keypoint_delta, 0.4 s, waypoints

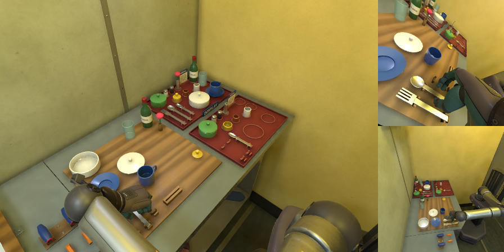R -153 666 364, 0 100 0, 66 0 75, 25, tips 15 26 125, 24 67 125, 6 67 125, -10 40 66, -21 39 60. Base. Camera 707, 0 67 74, 100 -1 0

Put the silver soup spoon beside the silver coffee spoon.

R501516501509500510490500489t500508500i500494500m500493500r500500500l499501499
